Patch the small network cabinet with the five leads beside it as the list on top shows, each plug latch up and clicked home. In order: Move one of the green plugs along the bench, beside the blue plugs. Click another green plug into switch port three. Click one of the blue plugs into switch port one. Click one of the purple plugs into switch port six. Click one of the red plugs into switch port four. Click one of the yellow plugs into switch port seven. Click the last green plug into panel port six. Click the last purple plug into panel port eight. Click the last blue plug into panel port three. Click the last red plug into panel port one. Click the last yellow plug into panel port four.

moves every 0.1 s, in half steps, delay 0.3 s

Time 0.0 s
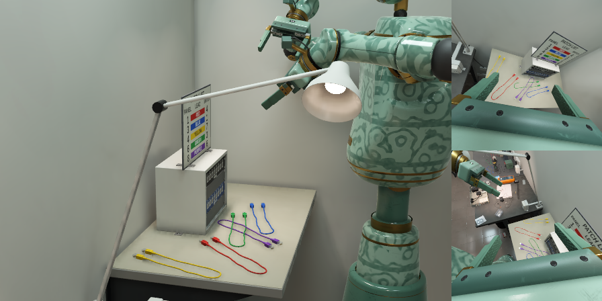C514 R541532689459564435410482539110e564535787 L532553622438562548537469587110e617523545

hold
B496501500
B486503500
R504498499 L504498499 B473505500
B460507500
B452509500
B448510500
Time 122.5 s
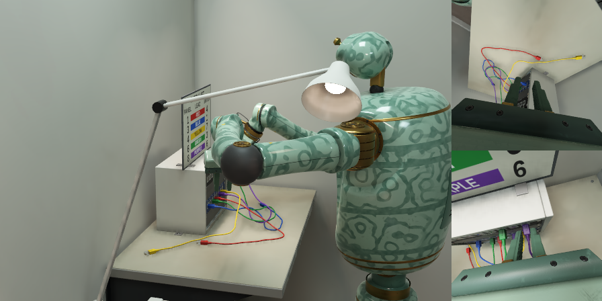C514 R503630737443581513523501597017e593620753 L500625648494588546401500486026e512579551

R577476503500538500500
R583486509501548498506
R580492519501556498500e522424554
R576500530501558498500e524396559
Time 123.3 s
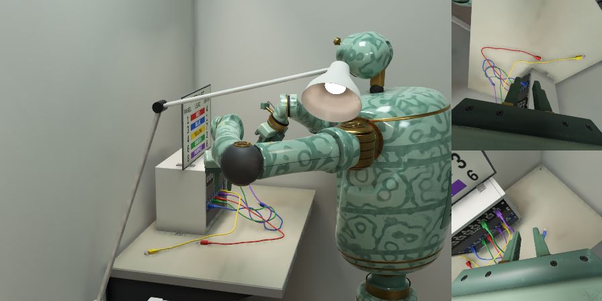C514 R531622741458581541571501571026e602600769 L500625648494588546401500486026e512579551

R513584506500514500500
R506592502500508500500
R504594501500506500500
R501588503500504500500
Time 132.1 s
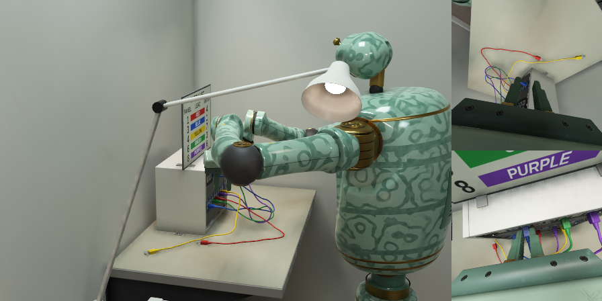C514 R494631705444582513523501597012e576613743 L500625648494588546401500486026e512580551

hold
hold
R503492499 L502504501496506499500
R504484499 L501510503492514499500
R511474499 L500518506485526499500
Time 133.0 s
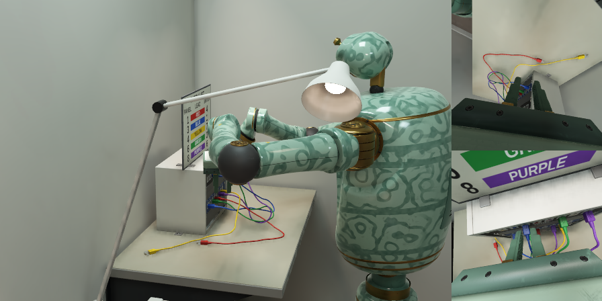C514 R496627705444582513524501597016e576610744 L500628649500592539400500500026e508580558

R541486573499520496508 L492534512468554512500
R541494584499522496500 L492532512471554518500
R539498589499522496508 L494532511470554519500
R539500591499520496500 L492530510473554523500
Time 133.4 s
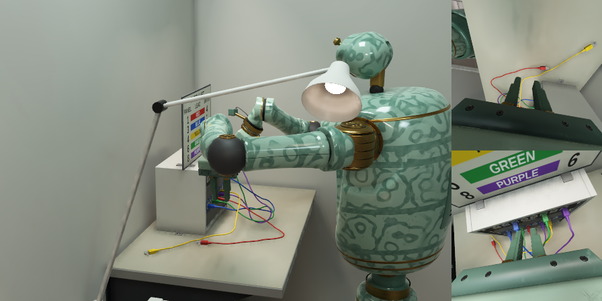C514 R504621714447583517533501594016e581606752 L499636652506599513408500540026e502579575

R539502591497518495500 L492530512476554526500
R538506587497518495500e552500533 L491530514478554528500
R538516582499516496500e552508526 L492528516482554530500
R533532577501512496500e554516522 L492528518485554531500
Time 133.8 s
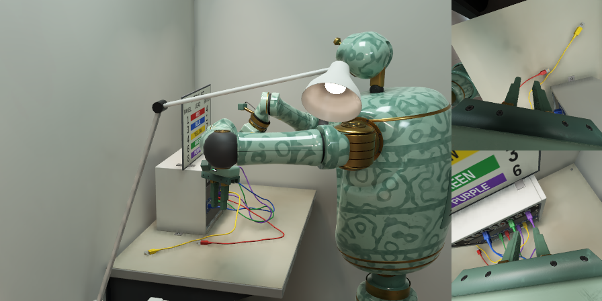C514 R513621734453585525547501588026e593604762 L497643654491599492433500574026e501581588

R531544570501508498500e556524517 L490532522489554532500e502526524
R529558565501506498500 L487540527494550532500
R526564560501504498500 L487546527495544528500
R522562552500504500500 L486548523497534522500
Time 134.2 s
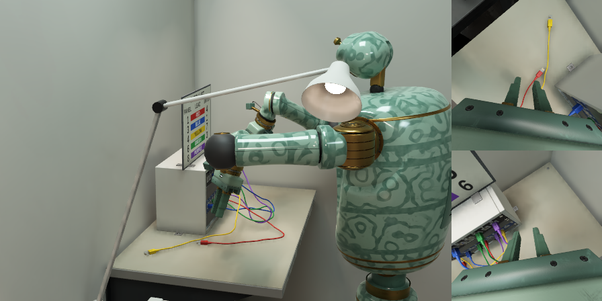C514 R520626752458586529556500583026e605608767 L494650658464592488469500595026e501586596

R519552542 L485544518501522515500
R515538530500502500500 L489534509502512507500
R511522518 L495522503501504503500
R506510508 L497510501
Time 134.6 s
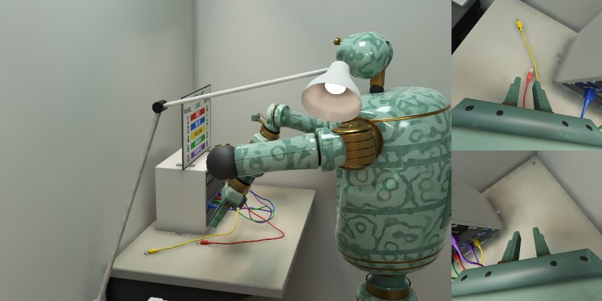C514 R525640765459586530559500581026e616612768 L491660664445583498498501600026e502595598

L500502500
hold
hold
L496506499
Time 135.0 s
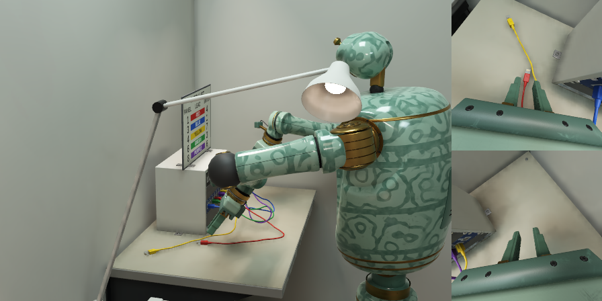C514 R527645769460586530559500580026e618613769 L490664665443582501502500600026e503597598

L492516499500502500500
L485524499
L483530501
L487530500500502500500
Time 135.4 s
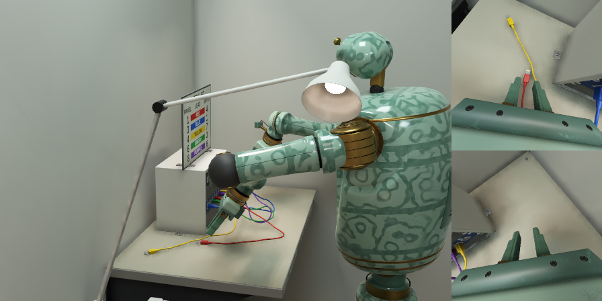C514 R527645769460586530559500580026e618613769 L489666665443582501503500600026e503598598

L494524500
L498514499
L502508501
L502504501
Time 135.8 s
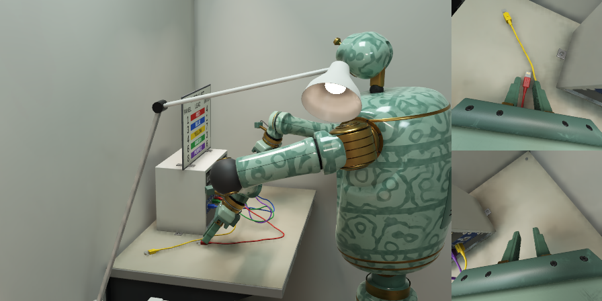C514 R527645769460586530559500580026e618613769 L486672665443582502503500600026e504601598

hold
L500502500500500500475
hold
hold
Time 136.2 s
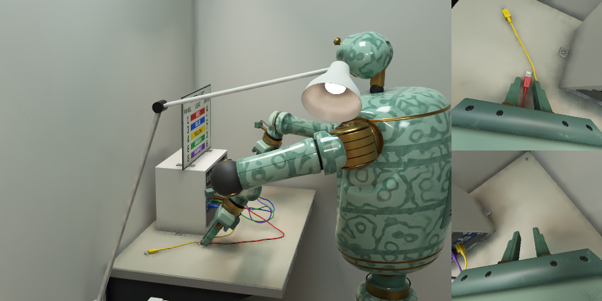C514 R527645769460586530559500580026e618613769 L486674665443582502504500600025e504602598

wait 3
L501492498
L501482498
R500498500 L503464503
L508448509500502500500
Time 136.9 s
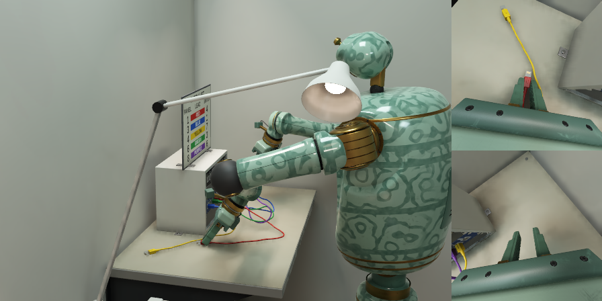C514 R527645769460586530559500580026e618613769 L486673666443582502504500600013e504602598

L511432517500506500500
L516422522500508500500
L521418530500510500500
L527416539500512500500
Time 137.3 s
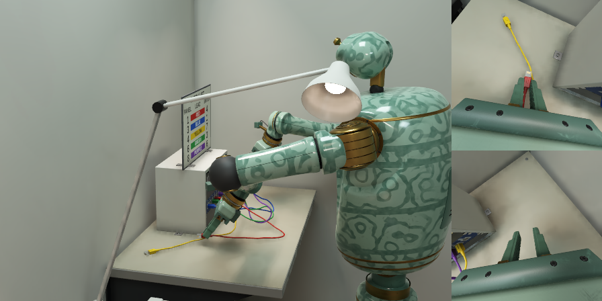C514 R527645769460586530559500580026e618613769 L487664667443582503505500600013e503596598

L531418544500512500500
L534420550500512500500
L535426552500512500500
L533434551500510500500
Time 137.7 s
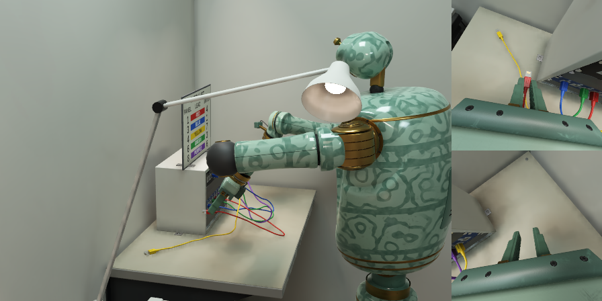C514 R527645769460586530559500580026e618613769 L492646674443582508514500599013e502586603

L526454547500506500500
L516474539500504500500
L500496530
L489510520
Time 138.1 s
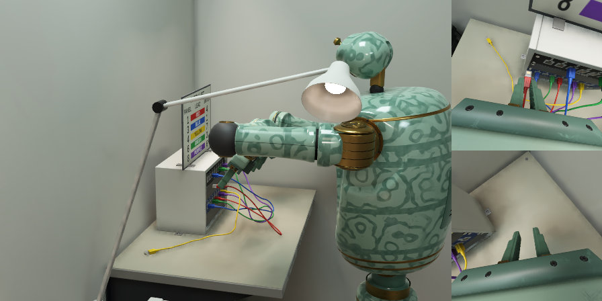C514 R527645769460586530559500580026e618613769 L499631686444582512521500598013e504577613

L484516509
L484514505
L487506502
L494502500500502500500
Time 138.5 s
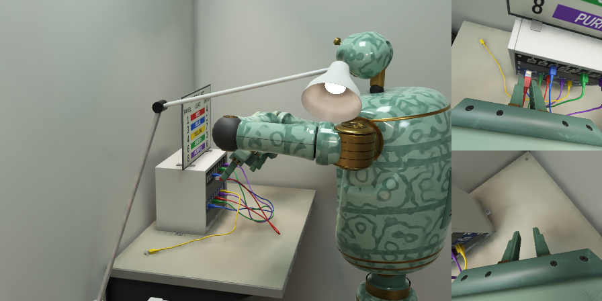C514 R527645769460586530559500580026e618613769 L499631692444582513523500597013e505579617

hold
L500498500
hold
hold
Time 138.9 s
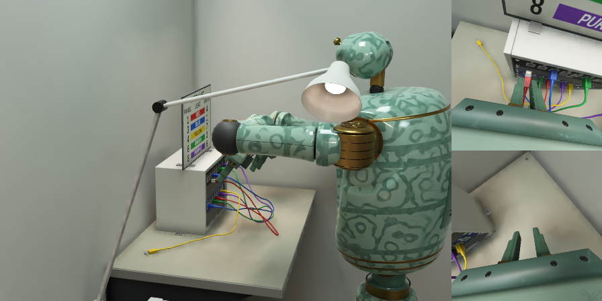C514 R527645769460586530559500580026e618613769 L496632692444582513523500597013e505580616

L496498501
L490498503503500499500
L486498504
L484498503
L487498502
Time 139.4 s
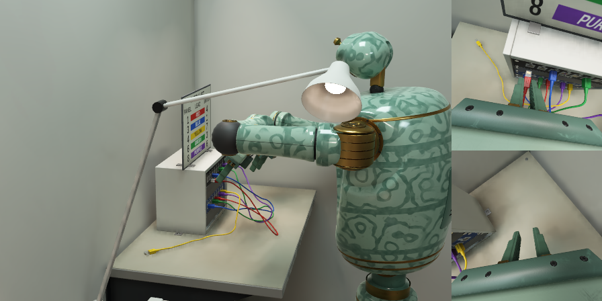C514 R527645769460586530559500580026e618613769 L496632693444582514523500597013e505580616

L489498501
hold
L496500501
hold
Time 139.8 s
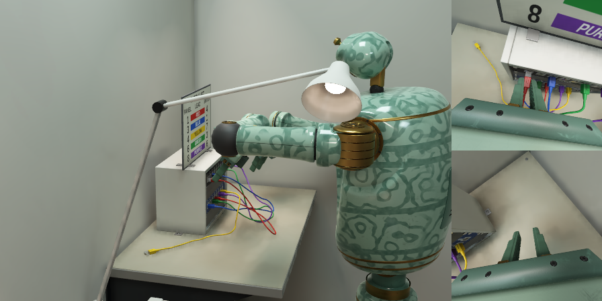C514 R527644769460586530559500580026e618613769 L493632693445582514523499597013e504581616

hold
L491500501
L484500503
L480500504
L477500505
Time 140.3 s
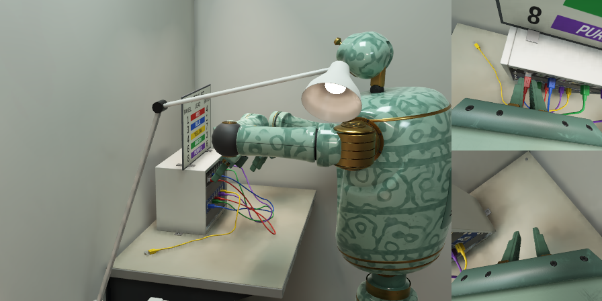C514 R527644769460586530559500580026e618613769 L492632693445582514523499597013e504581616

L473502506
L471502505
L477502505
L477502505503498505500
